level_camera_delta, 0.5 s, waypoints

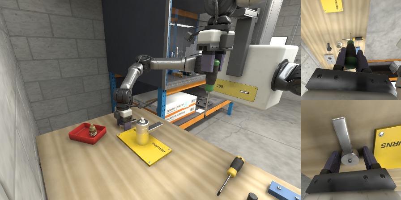R -140 414 684, 0 100 0, 66 0 -75, 62. L 194 60 454, 2 100 -1, 90 -1 44, 28. Base. Camera 426, 1 36 93, 100 -2 0

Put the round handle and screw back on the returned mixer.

R500500500500500500458 L500500500500500500472 B500500500
